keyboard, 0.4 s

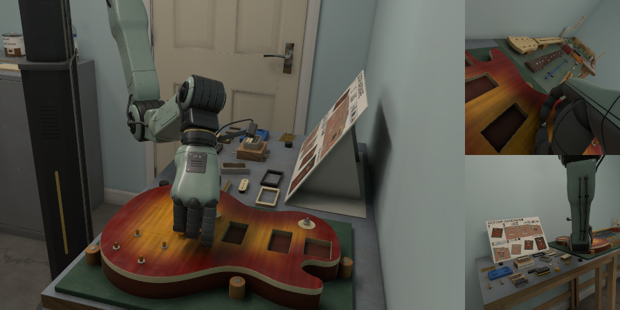R -31 437 641, 0 100 0, -4 0 -100, 9, tips 20 36 128, 28 75 131, 8 53 86, -14 49 77. Base. Camera 498, 2 39 92, 100 -5 0

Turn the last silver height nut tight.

> x9 thumb -2 7 -1 index 1 -9 -1
